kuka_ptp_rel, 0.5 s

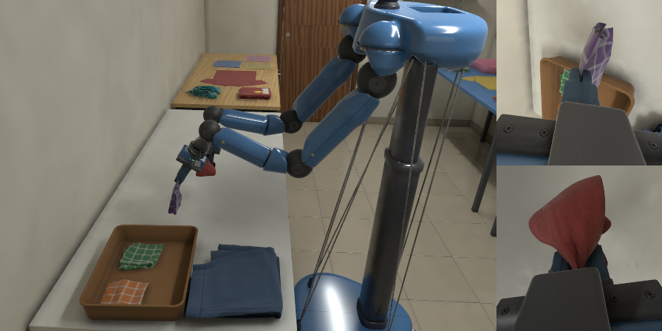R joints -16 33 71 -2 -97 -74, 638 -69 167, 13 0 -99, 99 -1 13, 18. L joints -8 28 84 -4 -81 -82, 704 142 220, 52 0 -85, -85 0 -52, 3. Torso joints 762. Base. Camera 387 1444 950, 5 -89 -45, -100 -6 2

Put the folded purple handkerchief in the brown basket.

R: PTP_REL {A1 0.06, A2 -0.06, A3 0.11, A4 0.04, A5 -0.03, A6 -0.05}
R: GRIP(9.3)
L: PTP_REL {A1 -0.07, A2 -0.01, A3 0.04, A4 -0.07, A5 -0.04, A6 0.05}
L: GRIP(0.0)
SET_base({forward 3.0, left 16.3, turn_left 0.00})
